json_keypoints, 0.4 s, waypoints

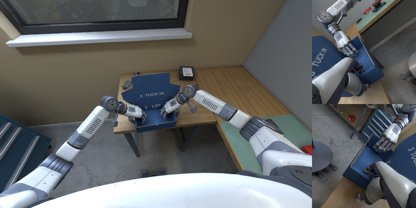R 492 -152 881, 1 -8 -100, -6 99 -8, 60, tips 15 9 124, 21 84 126, 3 84 126, -13 85 121, -28 87 109. L 467 63 895, 0 -4 -100, -7 100 -4, 29, tips 15 -26 125, 21 -70 126, 4 -70 126, -12 -68 121, -28 -70 109. Base. Head -7 52. Camera 122 -9 1502, 61 -7 -79, -12 -99 0
{"right": {"points": [491.3, -142.1, 1000.3, 495.0, -191.6, 883.9, 489.8, -111.6, 877.5], "thumb": [14.8, 9.1, 124.2], "index": [21.3, 84.4, 125.8], "middle": [3.5, 84.5, 125.6], "ring": [-12.6, 85.0, 121.5], "little": [-27.8, 87.4, 109.3]}, "left": {"points": [466.8, 67.0, 1014.9, 465.8, 87.0, 894.1, 469.0, 38.4, 895.8], "thumb": [15.2, -26.3, 124.6], "index": [20.9, -70.0, 125.6], "middle": [4.0, -70.0, 125.6], "ring": [-12.5, -68.4, 121.4], "little": [-27.6, -70.0, 109.4]}, "base": [0.0, 0.0, 0.000], "head": [-0.117, 0.909]}

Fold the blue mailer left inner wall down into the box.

{"right": {"points": [490.9, -141.5, 990.2, 494.0, -194.9, 875.2, 488.7, -114.0, 866.5], "thumb": [14.8, 9.0, 124.2], "index": [22.0, 87.0, 125.4], "middle": [3.2, 84.4, 126.1], "ring": [-12.6, 84.8, 121.4], "little": [-27.9, 87.4, 109.4]}, "left": {"points": [469.5, 50.4, 1010.6, 468.9, 72.8, 892.2, 469.4, 52.9, 890.2], "thumb": [17.4, -54.3, 114.7], "index": [20.3, -54.2, 121.0], "middle": [4.0, -61.7, 122.9], "ring": [-12.5, -64.1, 120.5], "little": [-27.5, -66.8, 109.4]}, "base": [-0.1, 0.0, 0.000]}
